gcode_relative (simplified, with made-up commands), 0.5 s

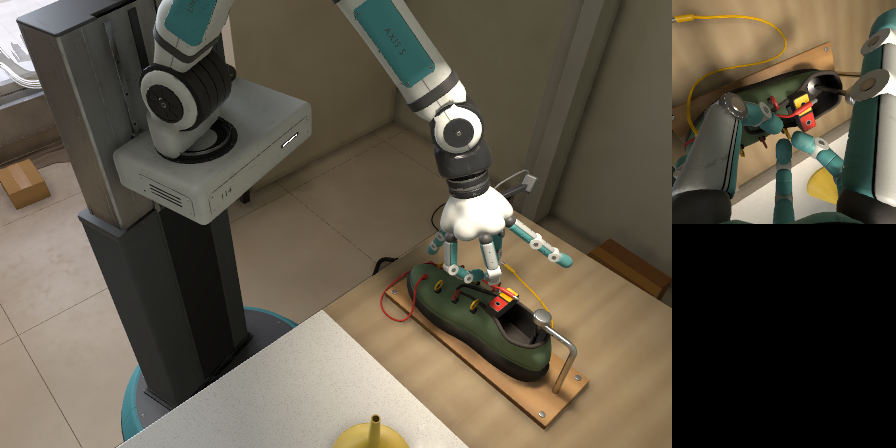R 604 53 139, 40 -8 -91, -1 -100 9, 16, tips 0 -16 132, 109 -35 133, 9 13 132, -9 13 133, -113 -36 129. Base. Camera 730 -590 825, -39 61 -69, 84 54 0

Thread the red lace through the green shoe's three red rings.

G91 G1 X5.9 Y0.0 Z-4.8 A3.4 B2.7 C-9.9 S15.4
